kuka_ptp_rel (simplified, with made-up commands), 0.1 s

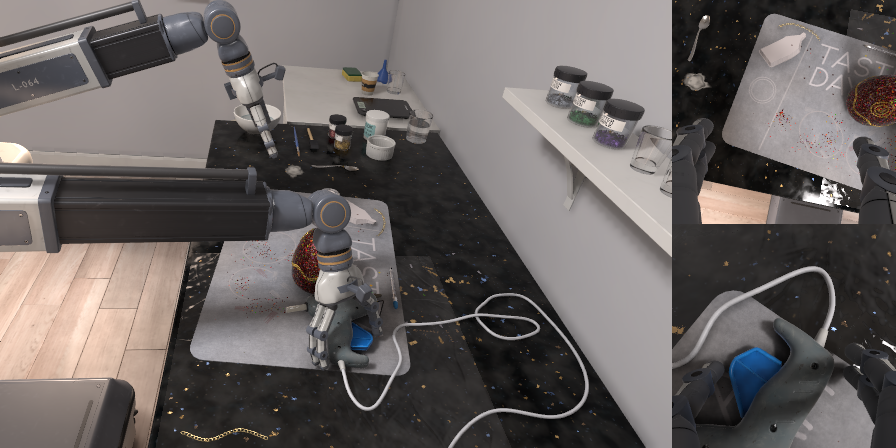R joints -9 86 270 -23 -77 161, 784 -150 26, 22 -36 -91, -86 -52 0, 113, tips 0 -66 145, 12 64 146, -12 65 146. L joints 8 108 103 -1 -86 91, 632 254 232, 36 7 -93, 15 -99 -2, 126, tips 0 75 146, 12 -74 147, -12 -74 147. Torso joints 536. Camera 616 -738 690, 16 81 -56, 99 -11 11

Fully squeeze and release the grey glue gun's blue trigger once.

R: PTP_REL {A1 -0.09, A2 0.02, A3 0.7, A4 -0.01, A5 -0.06, A6 0.07}
R: GRIP(112.8)
L: GRIP(125.7)
